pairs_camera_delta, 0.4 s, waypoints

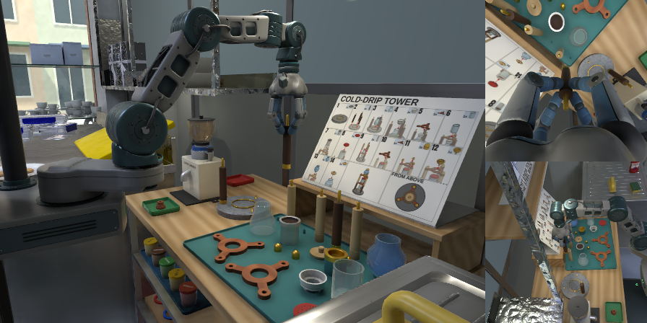R 132 -98 1010, 1 97 23, -49 -19 85, 21, tips 0 -20 156, 19 0 157, 0 20 157, -20 0 157. Base. Camera 1192, 0 -97 -23

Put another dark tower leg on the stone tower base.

position x=-42 y=+9 z=+90 rotation rx=-0.3 ry=-36.3 rz=-8.4 grip=-14 thumb thumb_x=+0 thumb_y=+4 thumb_z=-2 index index_x=-8 index_y=+0 index_z=-4 middle middle_x=+0 middle_y=-8 middle_z=-3 ring ring_x=+7 ring_y=+0 ring_z=-3 | base forward=+0 left=+0 turn_left=+0.0
